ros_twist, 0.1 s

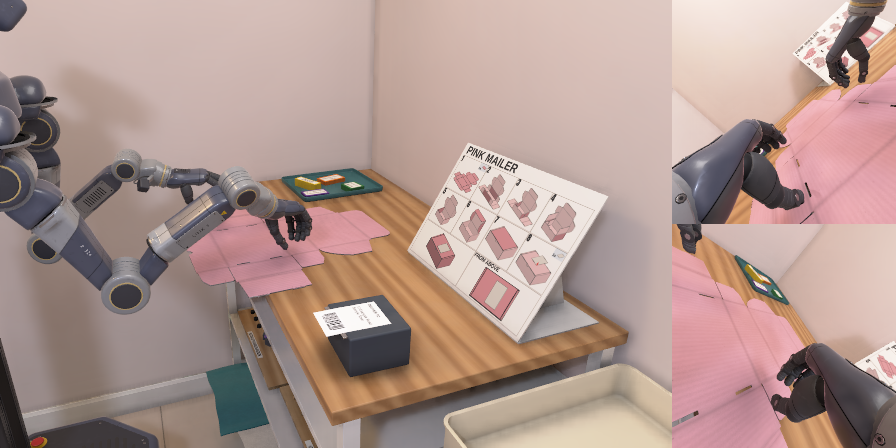R 612 -116 907, 24 8 -97, 75 62 24, 20, tips 15 29 124, 21 65 125, 4 65 126, -12 65 122, -28 67 109. L 478 116 931, 51 -1 -86, -85 14 -51, 72, tips 15 -3 125, 21 -90 126, 4 -90 126, -13 -91 121, -27 -92 108. Base. Camera 300 -1234 1419, 33 86 -38, 93 -36 0

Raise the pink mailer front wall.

right_twist: {linear: {x: -0.037, y: 0.086, z: -0.003}, angular: {x: -0.11, y: 0.16, z: 0.71}}
right_gripper: {position: 0.021}
right_thumb: {thumb_x: 0.000, thumb_y: 0.000, thumb_z: 0.000}
right_index: {index_x: 0.000, index_y: 0.000, index_z: 0.000}
right_middle: {middle_x: 0.000, middle_y: 0.000, middle_z: 0.000}
right_ring: {ring_x: 0.000, ring_y: 0.000, ring_z: 0.000}
right_little: {little_x: 0.000, little_y: 0.000, little_z: 0.000}
left_twist: {linear: {x: -0.173, y: -0.126, z: -0.038}, angular: {x: -0.09, y: -0.14, z: 0.08}}
left_gripper: {position: 0.072}
left_thumb: {thumb_x: 0.000, thumb_y: 0.000, thumb_z: 0.000}
left_index: {index_x: 0.000, index_y: 0.000, index_z: 0.000}
left_middle: {middle_x: 0.000, middle_y: 0.000, middle_z: 0.000}
left_ring: {ring_x: 0.000, ring_y: 0.000, ring_z: 0.000}
left_little: {little_x: 0.000, little_y: 0.000, little_z: 0.000}
cmd_vel: {linear: {x: 0.000, y: 0.000}, angular: {z: 0.00}}
